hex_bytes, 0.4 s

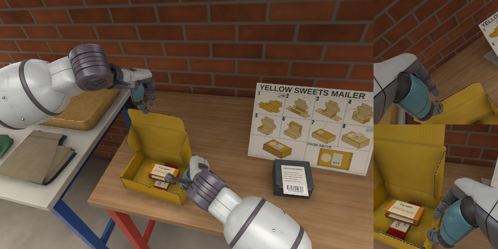R -95 736 479, -45 88 17, 33 -1 95, 12, tips 22 36 153, 23 81 155, 9 55 93. L -186 485 606, 3 100 6, -36 7 -93, 4, tips 21 -40 153, 24 -75 155, 8 -54 93. Base. Camera 835, -9 69 71, 99 12 0

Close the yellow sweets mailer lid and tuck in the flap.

7EC7ED7F2800800800E528008008008007F680D8008008008047928D2800800800F997FF7E97FE7FF8197FF800800800800800800
